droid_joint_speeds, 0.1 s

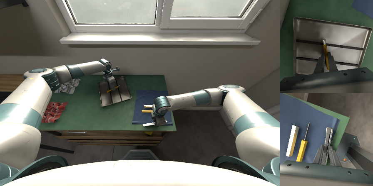R joints 63 33 -100 131 -123 87 0, 374 -114 16, -1 0 -100, -99 -17 1, 23. L joints 75 33 -95 73 81 -74 -11, 698 250 25, 0 0 -100, -81 -59 0, 14. Torso joints 771. Base. Head 0 52. Camera 132 0 688, 61 0 -79, 0 -100 0

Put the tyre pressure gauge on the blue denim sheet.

[0.13, 0.01, 0.12, 0.15, 0.13, 0.14, 0.16, 0.84, 0.15, 0.08, 0.06, 0.18, 0.06, -0.18, 0.07, 0.91, 0.000, 0.000, 0.000, 0.00, 0.00, 0.00]
